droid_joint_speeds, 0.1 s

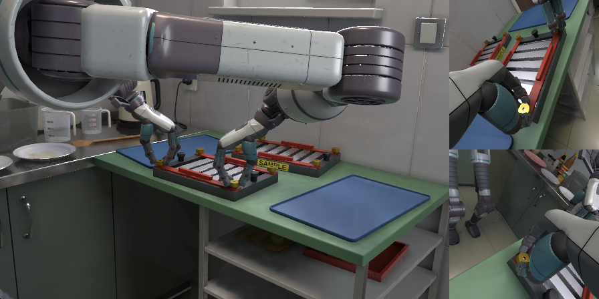R joints 113 50 -104 108 119 -62 -77, 566 -122 57, 0 -1 -100, -55 83 -1, 16, tips 21 40 152, 30 78 154, 6 75 153. L joints 101 68 -97 136 46 -49 41, 532 161 57, 0 1 -100, -78 63 0, 17, tips 20 -39 152, 30 -78 155, 6 -76 153. Torso joints 435. Base. Camera -315 -945 477, 69 67 -27, 71 -71 2

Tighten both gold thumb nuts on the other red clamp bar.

[0.20, 0.25, -0.29, 0.32, -0.32, 0.79, 1.09, 0.99, -0.005, -0.034, 0.015, 0.004, 0.021, 0.011, 0.000, 0.011, 0.006, 0.38, -0.03, -0.31, -0.28, 1.34, 0.40, -1.97, 0.98, 0.001, 0.012, 0.012, 0.000, 0.000, 0.000, 0.000, 0.000, 0.000, -0.003, 0.000, 0.000, 0.00]
